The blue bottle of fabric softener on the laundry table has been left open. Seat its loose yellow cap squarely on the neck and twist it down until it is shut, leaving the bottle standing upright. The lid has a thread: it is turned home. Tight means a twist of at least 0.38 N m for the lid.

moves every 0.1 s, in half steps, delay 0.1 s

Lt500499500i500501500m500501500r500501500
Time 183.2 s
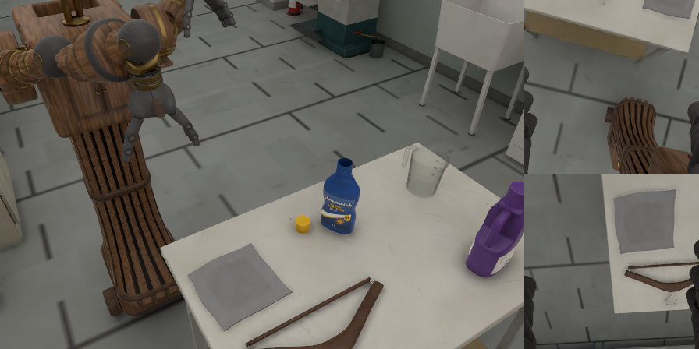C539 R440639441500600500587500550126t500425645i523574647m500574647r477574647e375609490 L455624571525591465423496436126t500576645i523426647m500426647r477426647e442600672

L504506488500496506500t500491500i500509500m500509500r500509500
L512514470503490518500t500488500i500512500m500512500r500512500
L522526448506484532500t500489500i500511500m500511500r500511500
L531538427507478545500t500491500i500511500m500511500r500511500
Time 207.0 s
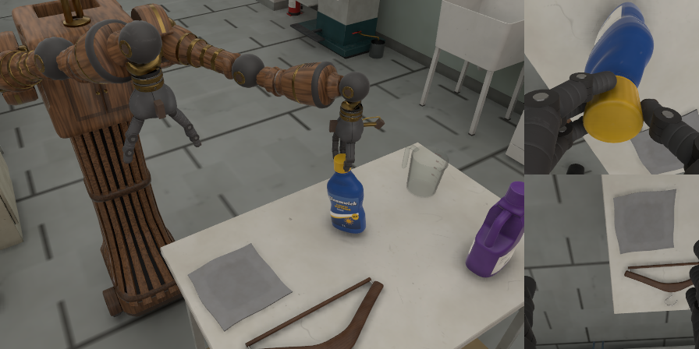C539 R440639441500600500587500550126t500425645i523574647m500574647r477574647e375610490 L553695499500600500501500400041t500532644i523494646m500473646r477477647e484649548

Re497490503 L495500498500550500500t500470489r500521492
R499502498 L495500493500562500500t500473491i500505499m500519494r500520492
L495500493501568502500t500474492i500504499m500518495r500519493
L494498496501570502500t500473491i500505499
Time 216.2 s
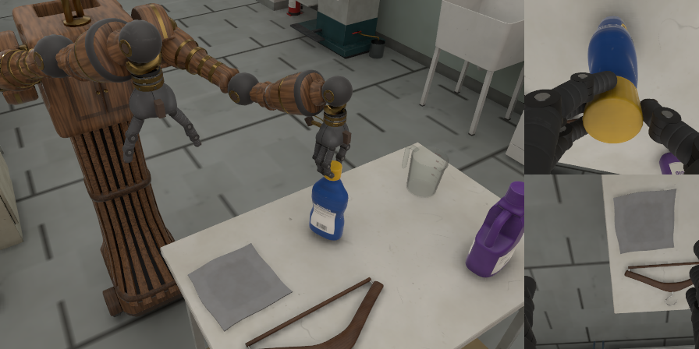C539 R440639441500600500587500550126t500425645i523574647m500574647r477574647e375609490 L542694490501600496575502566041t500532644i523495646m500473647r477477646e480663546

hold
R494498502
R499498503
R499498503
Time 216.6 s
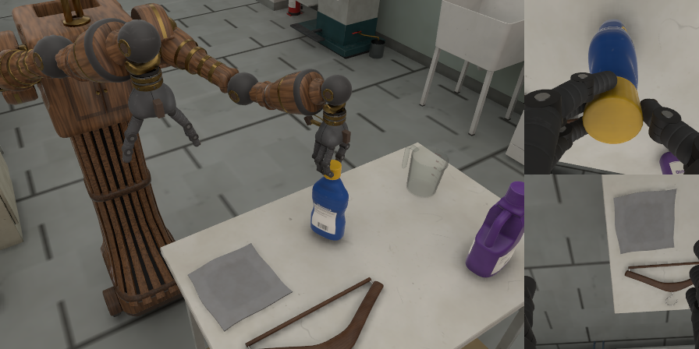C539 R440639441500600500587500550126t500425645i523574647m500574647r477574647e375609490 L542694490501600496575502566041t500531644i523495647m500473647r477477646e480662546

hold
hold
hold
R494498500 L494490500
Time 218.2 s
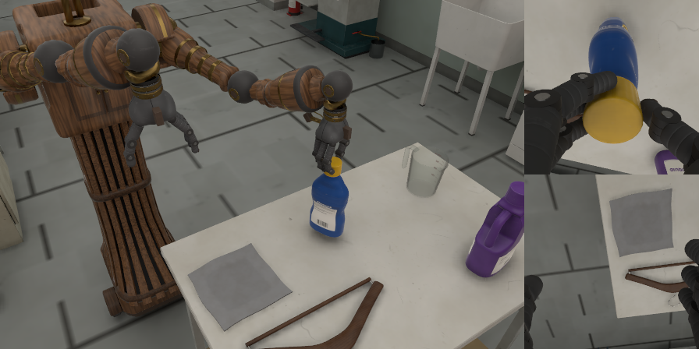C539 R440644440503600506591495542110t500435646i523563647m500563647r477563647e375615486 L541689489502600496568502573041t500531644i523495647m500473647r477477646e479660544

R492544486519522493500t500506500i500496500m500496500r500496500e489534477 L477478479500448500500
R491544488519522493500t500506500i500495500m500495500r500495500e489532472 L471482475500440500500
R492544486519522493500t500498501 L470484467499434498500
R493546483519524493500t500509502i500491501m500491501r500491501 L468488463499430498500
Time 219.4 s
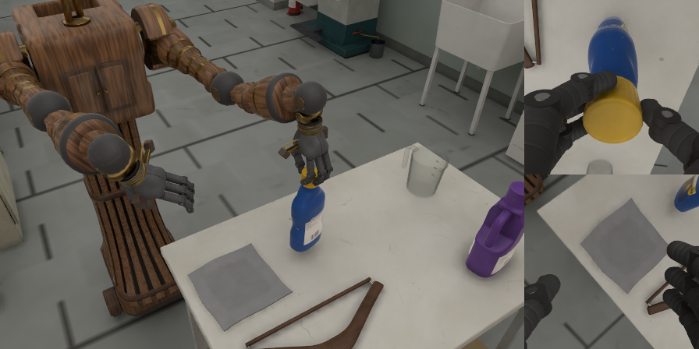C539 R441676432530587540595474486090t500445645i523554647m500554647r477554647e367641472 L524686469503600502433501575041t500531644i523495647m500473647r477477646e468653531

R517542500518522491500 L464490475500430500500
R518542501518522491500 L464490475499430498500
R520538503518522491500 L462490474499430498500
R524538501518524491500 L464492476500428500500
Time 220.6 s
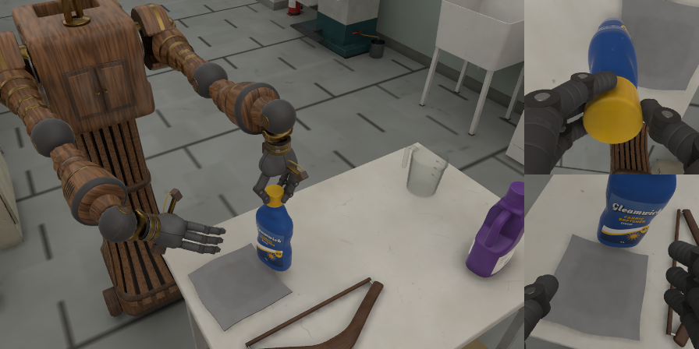C539 R459702433567559544568475431091t500445645i523554647m500554647r477554647e365658472 L501687452498600503427501432041t500531644i523495647m500473647r477477646e457644522

R533536513517522489500e501546514 L461492479500430500500
R533534517519522488500e505546517 L464490484500434500500
R534532521520522490500e504546520 L465492488500442500500
R537530522518522491500 L470492488500450500500
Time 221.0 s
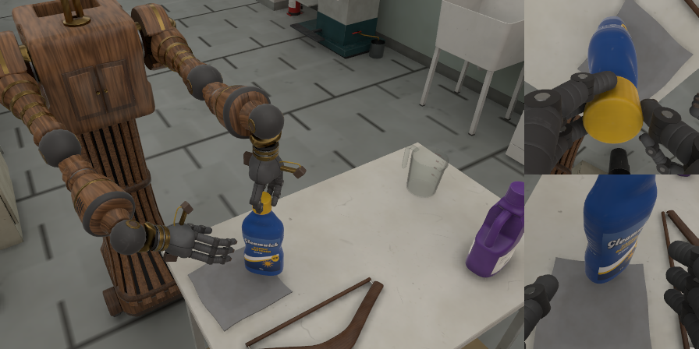C539 R467710435578548540553482418091t500445645i523554647m500554647r477554647e366668476 L494687447497600502469501405041t500531644i523495646m500473647r477477646e454645520

R538530524518522491500 L475492493501456502500
R536528525518522491500 L479490496500464500500
R535524523516522491500 L483492496500474500500
R532522515514520492500 L484492491500484500500
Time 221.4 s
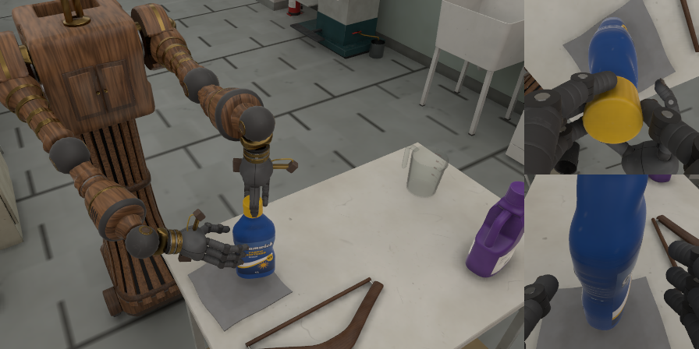C539 R476716440587538532538491408091t500445645i523554647m500554647r477554647e367677482 L489687446496600502500502400041t500531644i523495646m500473647r477477646e452645519

R529520512513518495500 L486490493498492501500
R522514511509516496500 L490492497
R518512512507512497500
R511508513506508498500 L496490506500500500500
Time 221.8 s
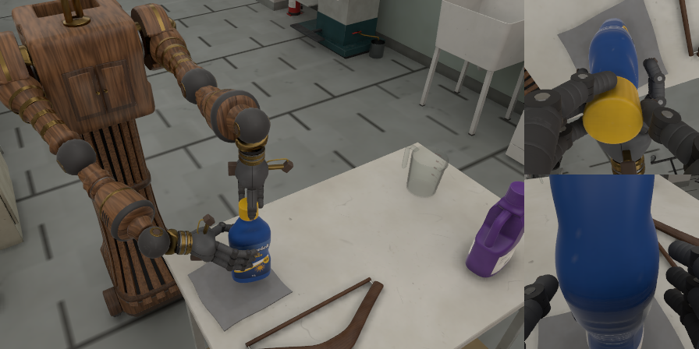C539 R482721442592532524526498403091t500445645i523554647m500554647r477554647e368680486 L487687443496600501505501400041t500531644i523495647m500473647r477477646e451645519

R506500510502506499500 L497488508
R505500507 L500490506
R505500502 L503494503
hold
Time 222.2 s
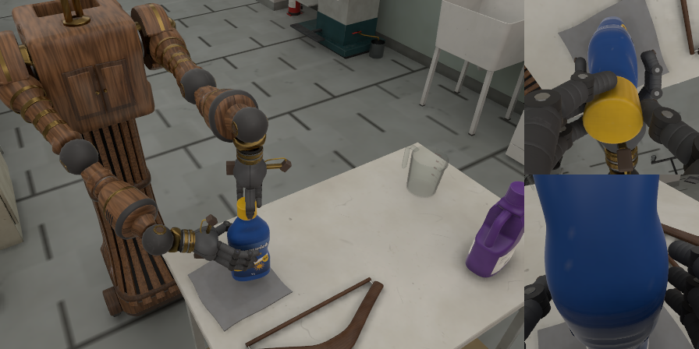C539 R484722443593531521522500403091t500445645i523554647m500554647r477554647e369679486 L487687444496600501505501400041t500531644i523495647m500473647r477477646e451645519

hold
R497496503500500500500
hold
L496490506
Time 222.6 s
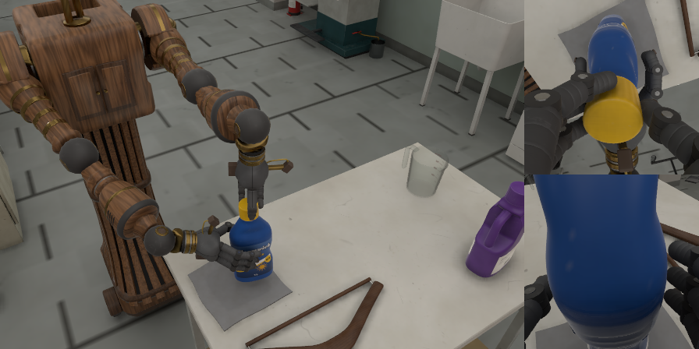C539 R484722443593531521523500403091t500445645i523554647m500554647r477554647e369679486 L487687444496600501506501400041t500531644i523495646m500473647r477477646e451645519

hold
hold
hold
hold
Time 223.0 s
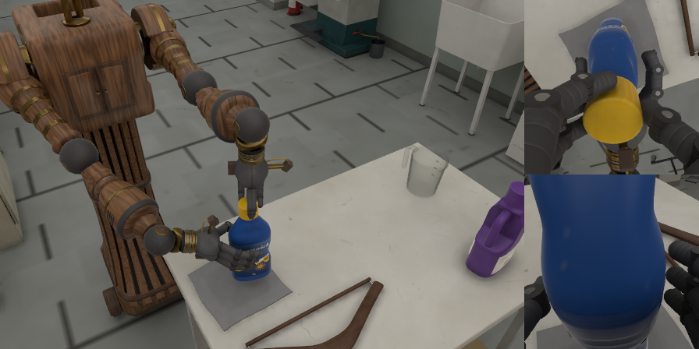C539 R484722443593531521523500403091t500445645i523554647m500554647r477554647e369679486 L487687444496600501505501400041t500531644i523495646m500473647r477477646e451646519

hold
hold
hold
hold
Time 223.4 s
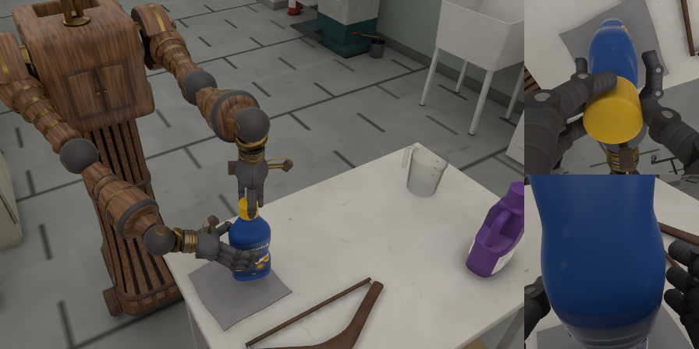C539 R484722443593531521523500403091t500445645i523554647m500554647r477554647e369679486 L487687445496600501505501400041t500531644i523495646m500473647r477477646e451646519

hold
hold
Rt500506500i500496500m500496500r500496500
hold
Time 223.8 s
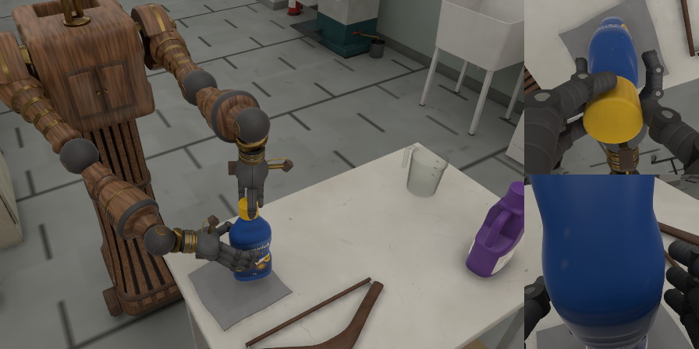C539 R484722443593531521523500403091t500445645i523554647m500554647r477554647e369679486 L487687445496600501505501400041t500531644i523495646m500473647r477477646e451646519

Rt500505500i500496500m500496500r500496500
Ri500496500m500496500r500496500
R497496503i500496500m500496500r500496500
Rt500501500i500496500m500496500r500496500
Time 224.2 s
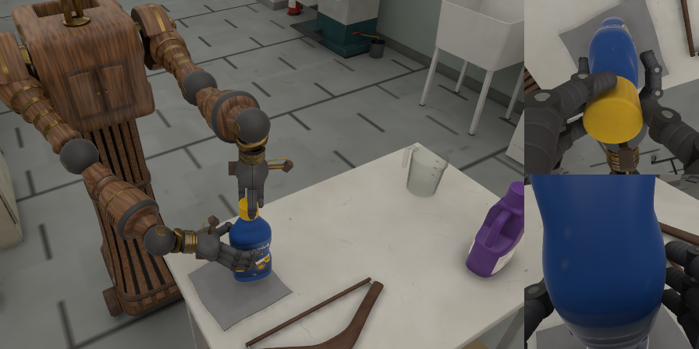C539 R485722443593531522523500403082t500450645i523550647m500550647r477550647e369679487 L488687445496600501506502400041t500531644i523495646m500473647r477477646e451646519

Rt500503500i500496500m500496500r500496500
Ri500495500m500495500r500495500
Rt500504500
R497498499i500495500m500495500r500495500
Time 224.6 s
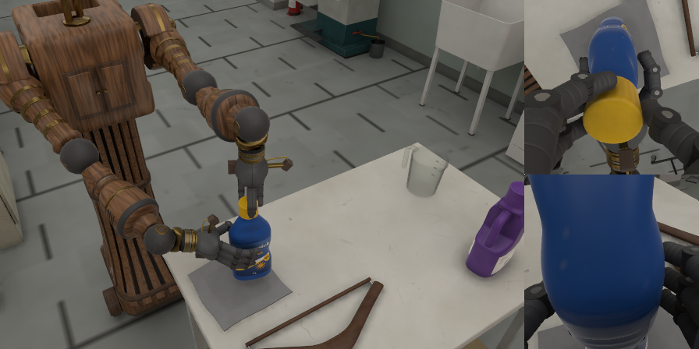C539 R484722443593531521523500403075t500452645i523544647m500544647r477544647e369680487 L487687445496600501506501400041t500531644i523495646m500473647r477477646e451647519

Rt500504500i500495500m500495500r500495500
Ri500495500m500495500r500495500
Rt500505500i500495500m500495500r500495500 L498490505
R500498504t500505500i500495500m500495500r500495500
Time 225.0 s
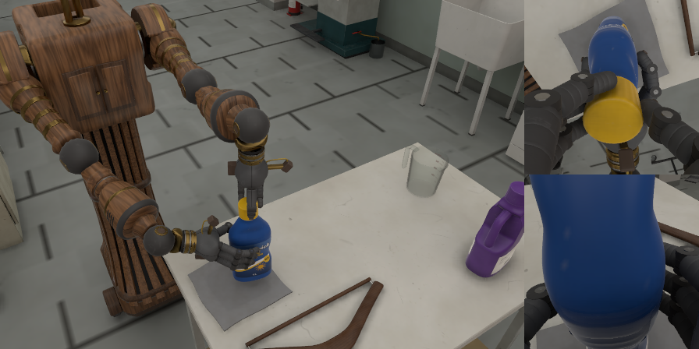C539 R484722443593531521522500403066t500455645i523539647m500539647r477539647e369680486 L487687444496600501505501400041t500531644i523495646m500473647r477477646e451646519

Rt500505500i500495500m500495500r500495500
Rt500505500i500495500m500495500r500495500
Rt500500501i500500499m500499500r500495500
Rt500499500i500501500r500495500
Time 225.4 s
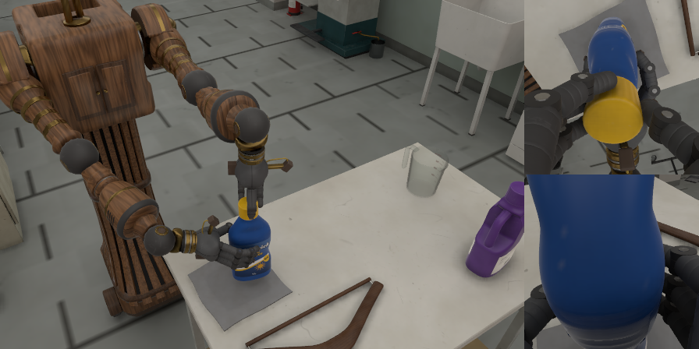C539 R484722443593531521522500403059t500458645i523536647m500535647r477534647e369680486 L487687445496600501505502400041t500531644i523495646m500473647r477477646e451646519

Rt500501500i500499500r500499500
Rt500512498i500494499m500494499r500496499
Rt500525495i500487498m500488498r500490498
Rt500535490i500482496m500482496r500483496
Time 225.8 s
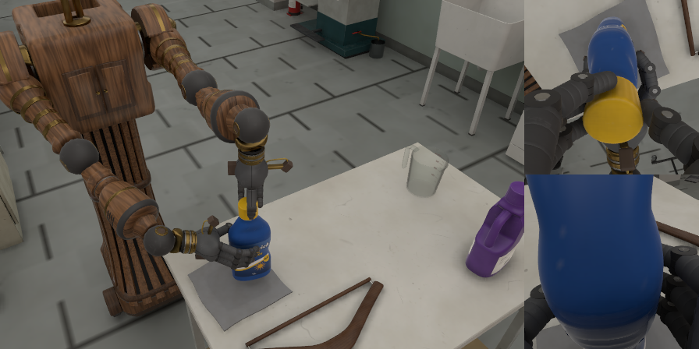C539 R484722443593531521522500403058t500459645i523536647m500535647r477532647e369680487 L487687444496600501505502400041t500531644i523495646m500473647r477477646e451646519

R497496503m500482496r500483496 L497492503
R499496503t500533490i500480496m500480495r500481495 L500492504
R501498502 L501494504500506500500
Rm500481496 L501494502500524500500
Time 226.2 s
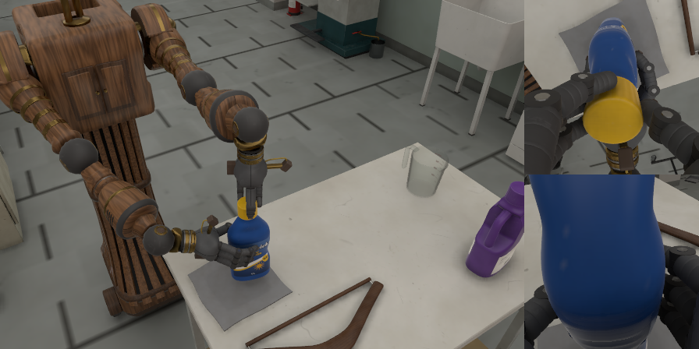C539 R484722443593531521522500403054t500461644i523534646m500534646r477531646e369679486 L487687445496600501505501400041t500532644i523495646m500473647r477477646e451646519

L498492501497544499500
L496490500497564499500
L495492498497578497500
L496492495497590497500
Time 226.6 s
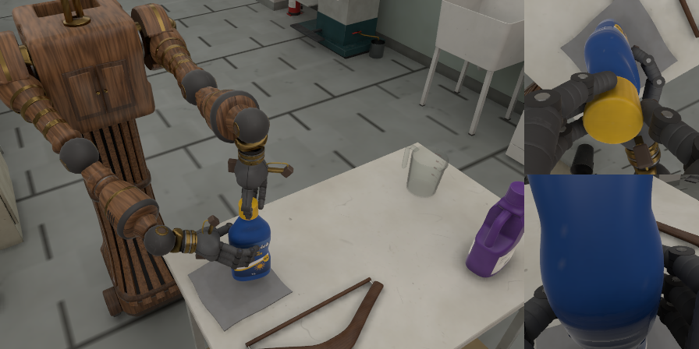C539 R484722443593531521522499403054t500461644i523534646m500533646r477531646e369679486 L487687444497600502468501405041t500532644i523495647m500473647r477477646e451645518

L494494496499596496500
L494492496499596496500
L493494499499596498500
L493492499500596500500
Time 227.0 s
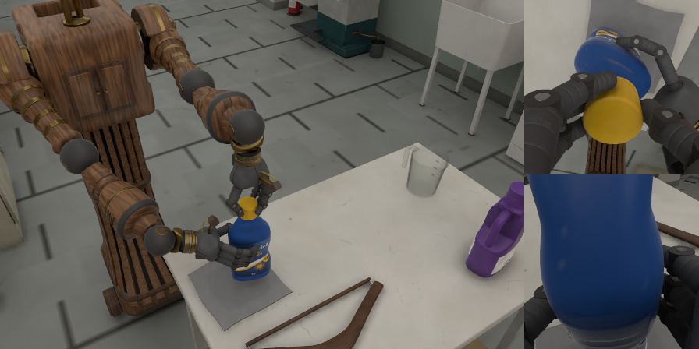C539 R484722443593531521522500403054t500461644i523534646m500533646r477531646e369680487 L487687443500600502414501449041t500531644i523495647m500473647r477477646e449645518

L494492500502598499500
L494492500502598499500
L492494501502596499500
L491492506502596499500
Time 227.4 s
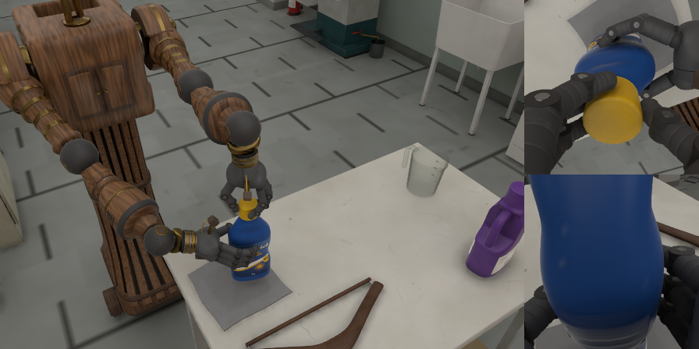C539 R484722443593531521522500403054t500461644i523534646m500533646r477531646e369680487 L486687442502600502401501510041t500531644i523495647m500473647r477477646e448645517

L491490506502596499500
L491492504502596499500
L490494502500598500500
L493496503500598500500
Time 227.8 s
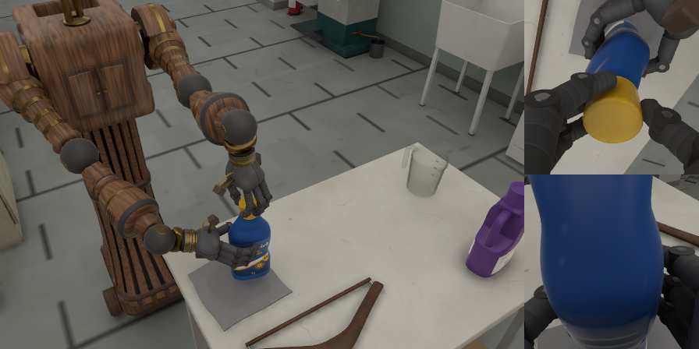C539 R484722443593531521522500403054t500461644i523534646m500533646r477531646e369680487 L484687443504600501439501579041t500531644i523495647m500473647r477477646e447651518

L494494507500596500500
L496492510500596500500
L498492512499594498500
L496492512499588498500
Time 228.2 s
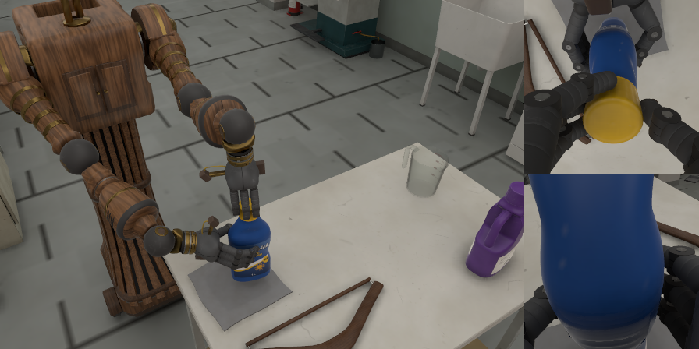C539 R484722443593531521522500402054t500461644i523534646m500533646r477531646e369680487 L484687443503600498507502600041t500531644i523495647m500473647r477477646e447658518

L498492512502582499500
R499496503 L501492508502574499500
R501498502 L504494505500566500500
L502494506500558500500
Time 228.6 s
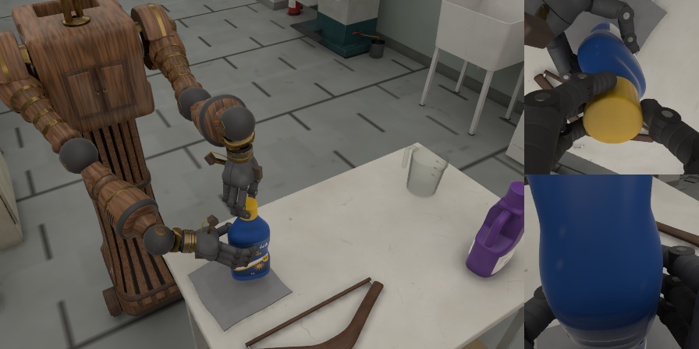C539 R484722443593531520522500402054t500461644i523534646m500533646r477531646e369679487 L484687445502600497561501580041t500531644i523494647m500473647r477478646e448660519

R496494506 L500490506499548498500
L498490505499532498500
L495492504500520500500
R493496505t500534490i500482497m500483497r500484497 L497492503502518499500
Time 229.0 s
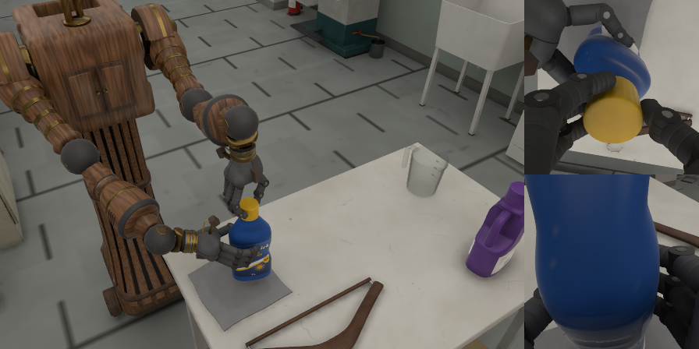C539 R485722443593531519520500402054t500460645i523533646m500532646r477530646e369681488 L484687445501600496580502560041t500531644i523494647m500473647r477478646e448660519

R493496505 L499492503502518499500
R499496503500500500500 L498492501498496501500
R497498503 Lt500471490i500509496
R494496507
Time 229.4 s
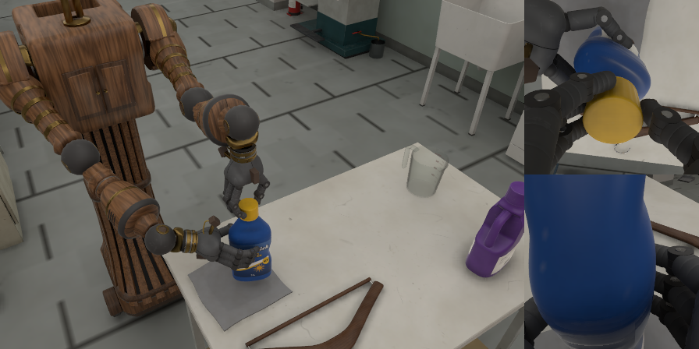C539 R486723442594531516517500402054t500460645i523533646m500532646r477530646e369682489 L484688445500600496580503561041t500531644i523495647m500473647r477477646e448660519

hold
hold
L497492503500518500500
L500492504500532500500
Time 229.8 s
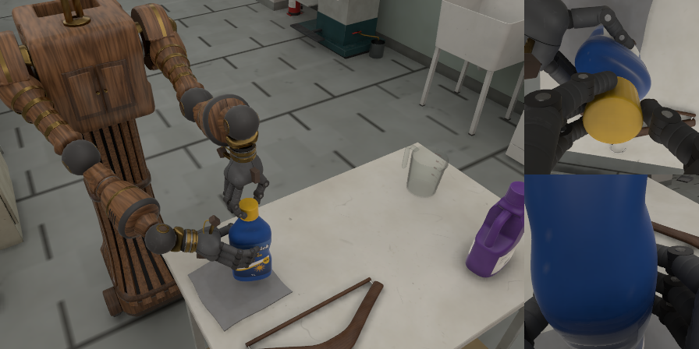C539 R485722442593531517518500402054t500460645i523533646m500532646r477530646e369682488 L484688445500600496581502559041t500531644i523495647m500473647r477478646e448660519

L500492506500532500500
L500490504499526498500i500506498
hold
L497492503500510500500
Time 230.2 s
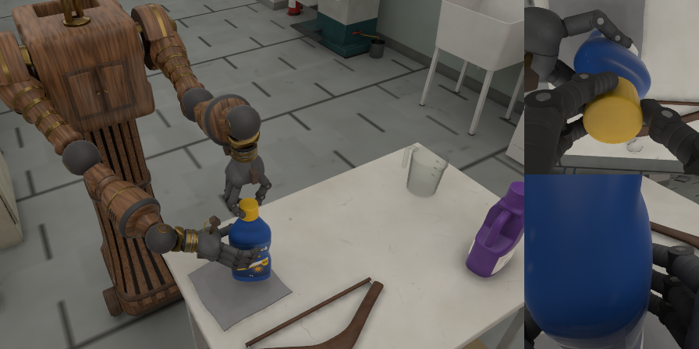C539 R486723442594531516517500401054t500460645i523533646m500532646r477530646e369683489 L485688445500600495589502545041t500531644i523496646m500473647r477478646e449660520

L497492503
hold
Rt500527493i500487497m500488498r500489498 L497490503499504498500
Rt500509499i500495500m500496500r500496500 L496490501499484498500
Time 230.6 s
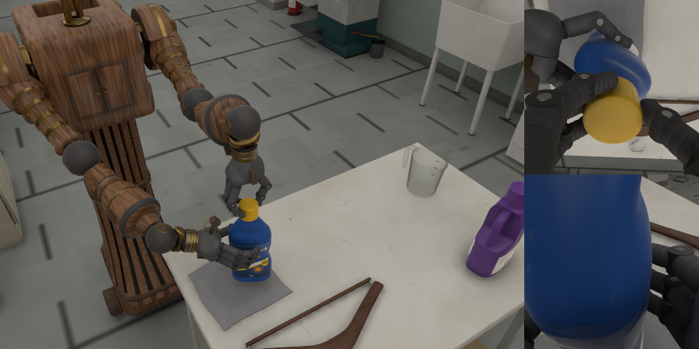C539 R486723442594531515516499401054t500460645i523533646m500532646r477530646e369683489 L485688445499600495589503545041t500531644i523496647m500473647r477478646e449660520

R490494506t500499500i500501500m500501500r500501500 L494488500500466500500
Rt500498500i500502500m500502500r500502500 L496488501502476499500
Rt500497500i500503500m500503500r500503500 Li500503498m500522492r500522491
Rt500497500i500504500m500504500r500504500 L499492503499500498500
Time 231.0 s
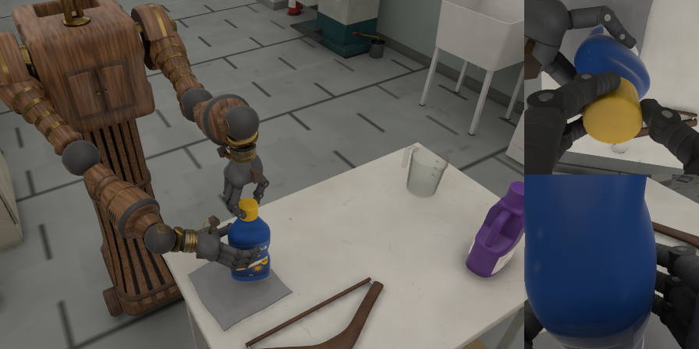C539 R485722442593531518519500402059t500457645i523535646m500534646r477532646e369683488 L484687445500600496580502560041t500531644i523498646m500473647r477477646e448660519

R495496504t500488500i500513500m500515500r500516500 L500490506
R485496495500496500500t500479499i500521500m500522500r500524500 L504490509
R470500480500494500500t500474499i500522500m500526500r500529500 L509494507500504500500
R463506461499500503500t500482500i500521500m500522500r500520500 L521496509500506500500
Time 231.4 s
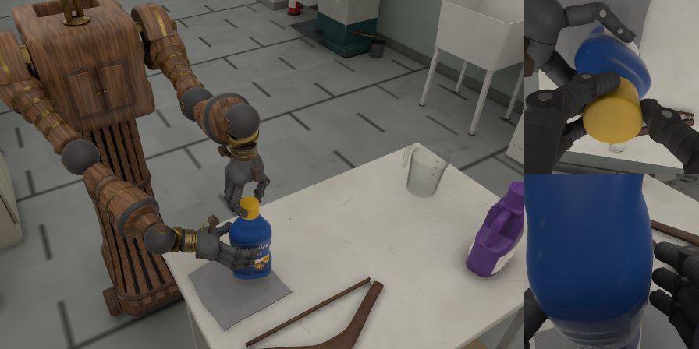C539 R484722443593531520521500402080t500448645i523546647m500546647r477545647e369681487 L485687446501600496580502560041t500531644i523497646m500473646r477477646e448660520

R459512450498504505500t500492500i500514500r500514500 L534494515499508498500
R455514447497508503500t500497500 L547490526499510498500
R453512446497510503500 L560490538499512498500
R453514446498508505500 L572490546499514498500
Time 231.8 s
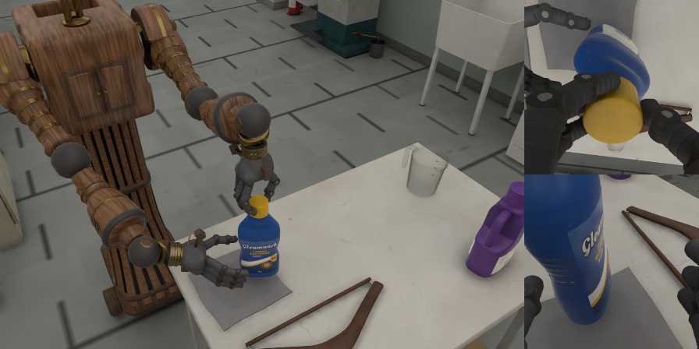C539 R475725432593534517519499402118t500432645i523568647m500568647r477567647e365680482 L492688449500600496583502555041t500531644i523497646m500473646r477477646e453660522

R456512449498508505500 L582490554499518498500
R461510455497508503500 L586490560500520500500i500502499
R465510467497506503500 L588490564500520500500
R474500474e490480485 L586490569499520498500
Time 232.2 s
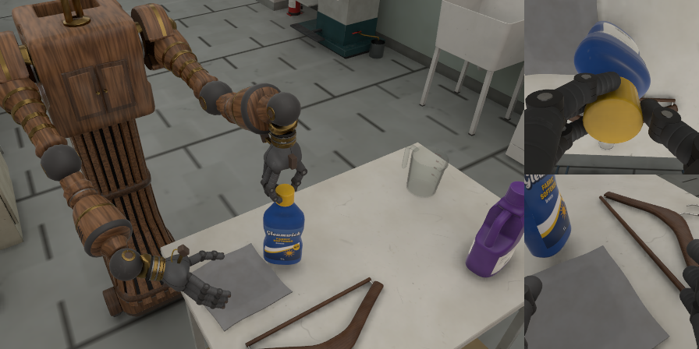C539 R465729419592537510512498401120t500430645i523568647m500568647r477568647e359678476 L512687461500600496591502542041t500531644i523497646m500473646r477477646e465658530

R479500485498502501500e497470482 L581488573499520498500
R488498492498502501500 L580490576499520498500
L581490577499520498500
L574494578499520498500
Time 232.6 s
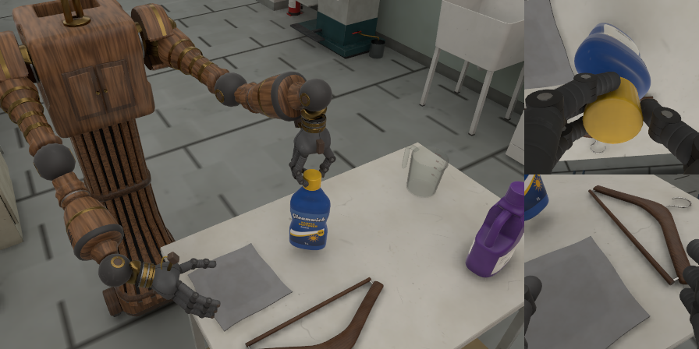C539 R461729415592538508510497401120t500430645i523568647m500568647r477568647e359674474 L528687474500600495596501529041t500531644i523497646m500473646r477477646e473657536

L568492572499518498500
L560494564499516498500
R497496503 L555496556499514498500i500501499
L547502548500514500500
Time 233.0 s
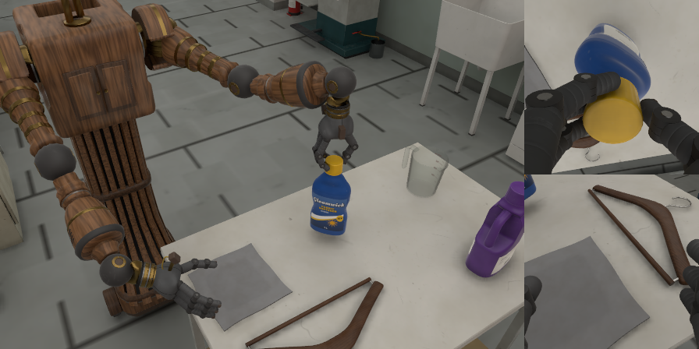C539 R462730416592538508510497401120t500430645i523568647m500568647r477568647e359675474 L546688491500600495599501514041t500531644i523498645m500473646r477477646e482653547

R496498500 L540508540500512500500
L532514530499508498500
L522520523499506498500
R498496501 L512518514499504498500
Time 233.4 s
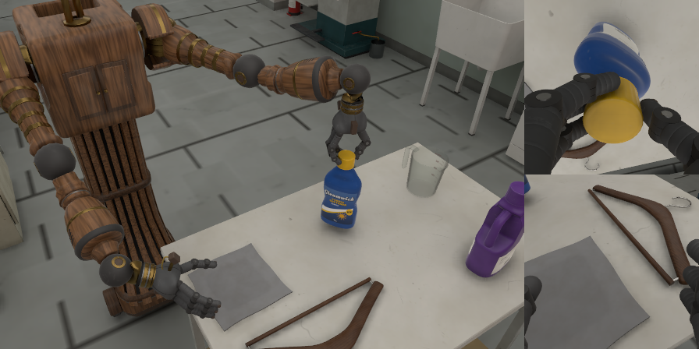C539 R462730416592538508510497401120t500430645i523568647m500568647r477568647e359674473 L555692499499600495600501506041t500531644i523497645m500473646r477477646e485649550

L503516507i500500501
L499510503
L498502501
R497498503e502484495 L497494503
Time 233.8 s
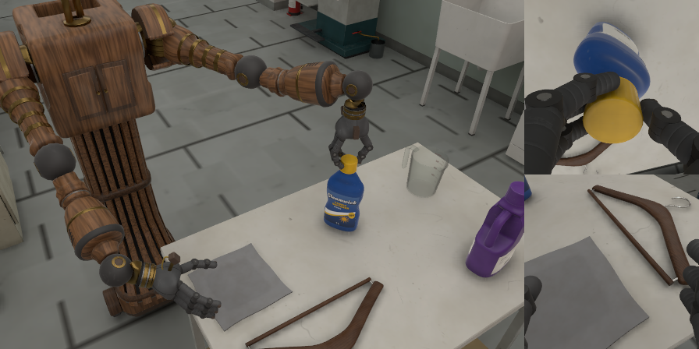C539 R462730415592538508510497401120t500430645i523568647m500568647r477568647e359674473 L556697500499600495600501505041t500531644i523497646m500473646r477477646e486650551

R496496506500500500500e504480494 L496492506
R497494503e499508503 L497492503
R496498500e496508501 L497492497
R495500498e499502498 L498492494
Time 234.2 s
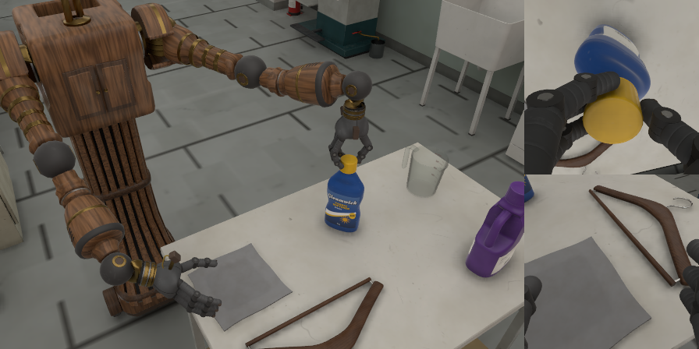C539 R462730416592539508510497401120t500430645i523568647m500568647r477568647e359674473 L556697501500600495600501505041t500531644i523497646m500473646r477477646e486651551

R497496497e498502501
Re500504500
hold
L497490503
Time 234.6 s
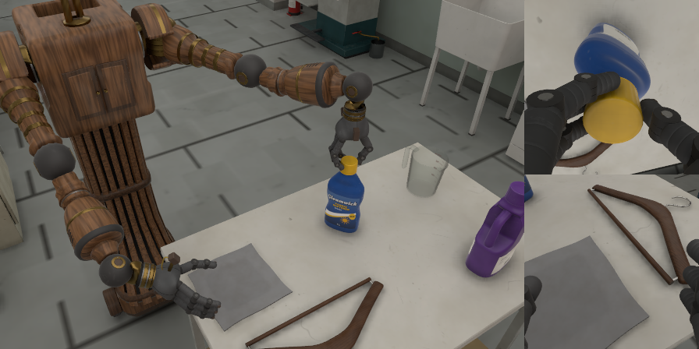C539 R462730415592539508510497401120t500430645i523568647m500568647r477568647e359674473 L556697500500600495600501505041t500531644i523497646m500473646r477477646e486650551

L497496503500500500500t500479494m500516495r500516494
R499498503e499506503 L497498503t500494499m500505499r500505499
Lt500501500i500499500m500499500r500499500
R498498501 L499498503t500502500i500497500m500498500r500498500
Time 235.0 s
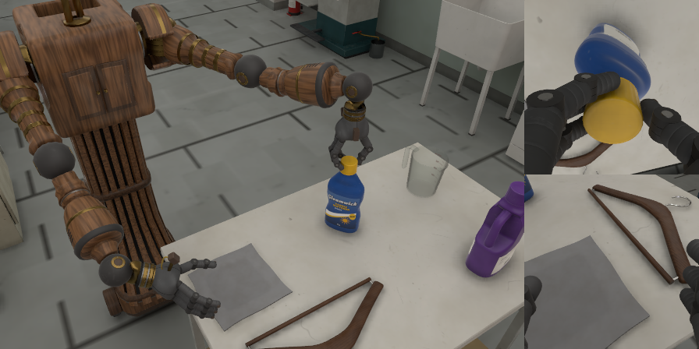C539 R461730416592538508510497401120t500430645i523568647m500568647r477568647e359674474 L556697500500600495600501505042t500532645i523497646m500473647r477477647e485650550

R501498502 L501500504t500503500i500496500m500497500r500497500
R501500502 Lt500504500i500493501m500496500r500495500
L497496503t500514500i500480500m500488500r500485499
L497484503t500524500i500467501m500480500r500479500
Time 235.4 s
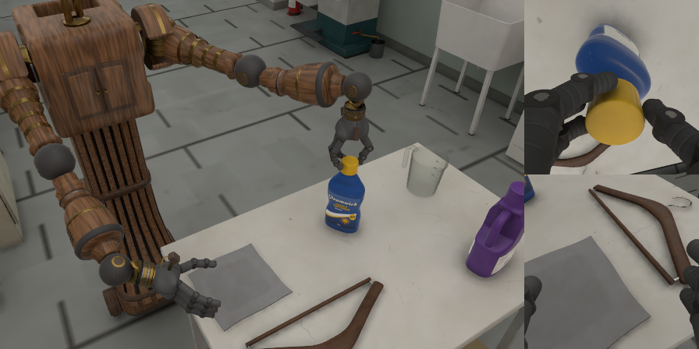C539 R462730416592539508510497401120t500430645i523568647m500568647r477568647e359674474 L556697501500600495600501505050t500536645i523493646m500469647r477472647e486651551

L497472503497500499500t500527500i500459501m500474500r500474500
L496464506490500496500t500519500i500467502r500479500
L495462509486500493500t500509499i500475499m500489499
R500498500 L493460516484500491500t500501499
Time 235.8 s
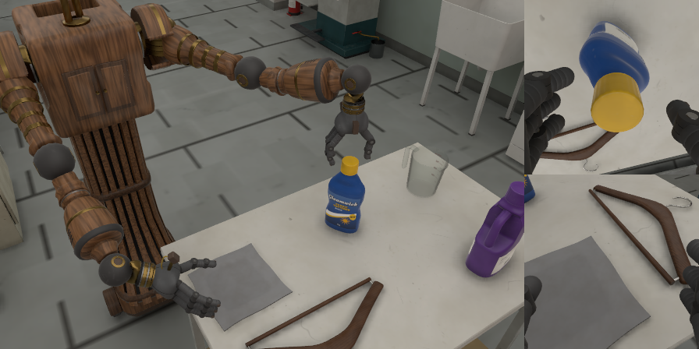C539 R461730416592538508510497401120t500430645i523568647m500568647r477568647e359674473 L556692501501600492600499505096t500559645i523456648m500446647r477448647e486655553

L489460522479502491500t500498500m500499500
L487462527475502491500
L483460537472500490500
L478458548471500486500i500499500
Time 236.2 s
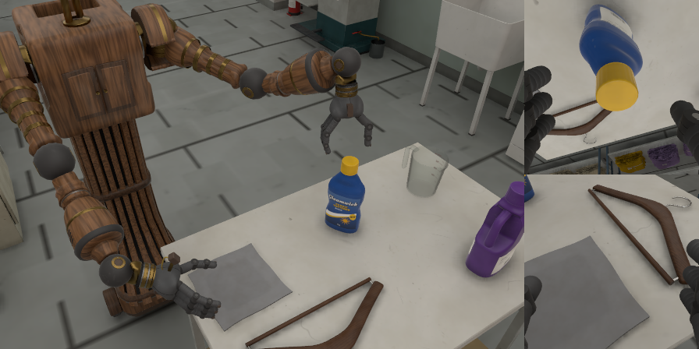C539 R462730416592538509510497401120t500430645i523568647m500568647r477568647e359673473 L554683506510596475599492506100t500560645i523443647m500442647r477442647e490671569

R498496501 L476464548474500489500
R499500498 L476470544480502493500
L480478536488502496500
L485484527
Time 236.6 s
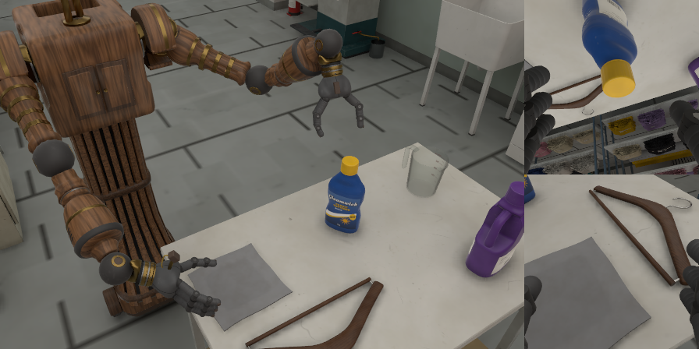C539 R462729416592538508510497401120t500430645i523568647m500568647r477568647e359673473 L549675516517590459598484507100t500560645i523442647m500442647r477442647e493676591

L490490519498500501500
L496494512
R503498503 L500498506
Re497516508 L503500503
